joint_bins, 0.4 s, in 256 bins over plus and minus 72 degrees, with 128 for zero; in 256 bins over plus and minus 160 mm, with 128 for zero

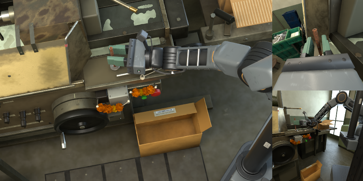R joints -90 53 86 142 55 23, -16 685 960, -50 87 1, 87 50 0, 26. Torso joints 458. Camera -461 198 2188, 29 27 -92, 57 -82 -6

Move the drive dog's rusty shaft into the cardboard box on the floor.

128 128 128 128 128 128 3 128
